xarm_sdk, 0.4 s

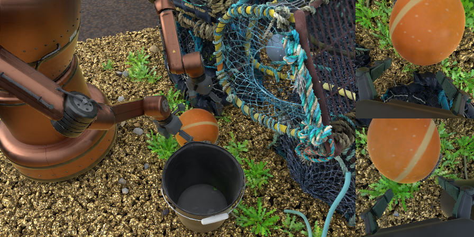R 577 176 127, 18 22 -96, 98 -10 16, 134. L 595 380 156, 17 7 -98, -98 10 -17, 134. Camera 1103 -532 1243, -40 54 -74, 85 52 -8
right.set_servo_cartesian([577.2, 175.9, 127.2, 170.3, -13.6, 86.6])
right.set_gripper_position(825)
left.set_servo_cartesian([594.6, 379.6, 156.4, -170.4, 4.9, -94.8])
left.set_gripper_position(825)

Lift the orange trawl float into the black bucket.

right.set_servo_cartesian([584.4, 200.3, 102.0, 169.9, -13.2, 87.0])
left.set_servo_cartesian([597.8, 363.1, 123.2, -170.2, 5.0, -94.8])
